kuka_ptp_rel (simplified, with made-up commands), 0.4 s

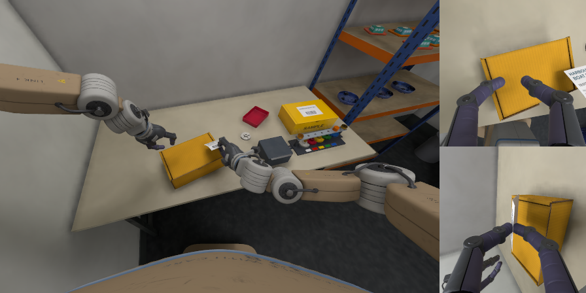R joints 51 20 -94 104 20 -62 -121, 470 -2 178, 78 37 -50, -45 -22 -86, 0, tips 0 -7 146, 0 6 146. L joints 102 30 -124 99 -45 -11 -94, 487 207 169, 36 -15 -92, 27 -93 25, 23, tips 0 21 146, 0 -19 147. Torso joints 596. Base. Head 0 52. Camera 93 1 659, 62 0 -79, 0 -100 0

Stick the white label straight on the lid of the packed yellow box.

R: PTP_REL {A1 -0.02, A2 -16.32, A3 2.62, A4 -17.44, A5 -6.71, A6 3.52, A7 2.59}
L: PTP_REL {A1 0.01, A2 0.48, A3 -0.04, A4 -0.70, A5 0.40, A6 0.76, A7 -1.39}
L: GRIP(23.6)
